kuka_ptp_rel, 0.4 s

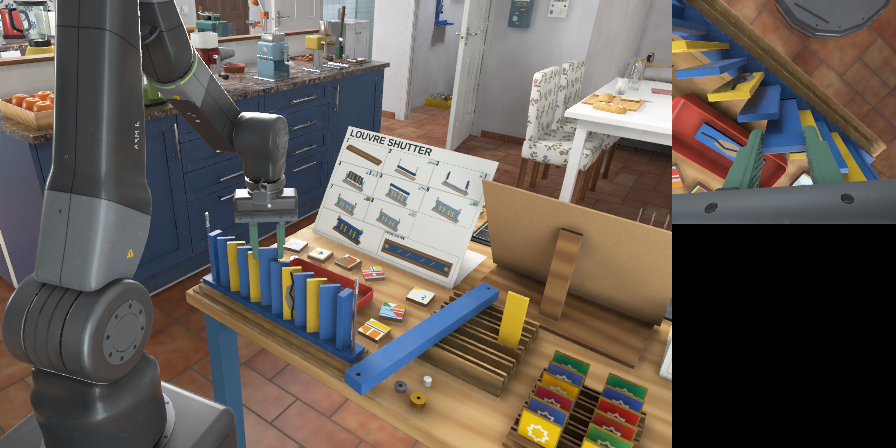R joints -8 27 106 0 47 -24, 447 -13 958, 0 0 -100, -52 85 0, 35. Torso joints 479. Base. Camera -245 -451 1429, 82 35 -45, 41 -91 3

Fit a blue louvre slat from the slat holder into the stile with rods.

PTP_REL {A1 0.13, A2 1.04, A3 0.39, A4 0.01, A5 -1.43, A6 -0.14}
GRIP(29.2)
